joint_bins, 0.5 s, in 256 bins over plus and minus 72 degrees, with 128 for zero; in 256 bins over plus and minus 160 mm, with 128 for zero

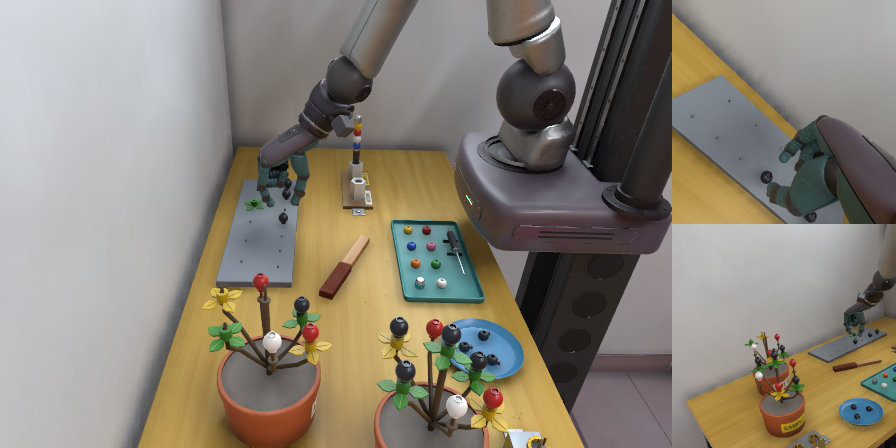R joints -5 25 -14 131 -54 -19 41, 460 -3 62, 0 0 -100, 98 18 0, 15, tips 15 26 125, 15 68 125, 6 43 74, -10 40 66, -21 39 60. Torso joints 654. Camera 382 782 522, -2 -84 -54, -100 0 3

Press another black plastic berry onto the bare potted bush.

124 137 124 128 139 120 119 40 128 128 128 128 128 128 128 128 128 128 128 128 128 128 128 128
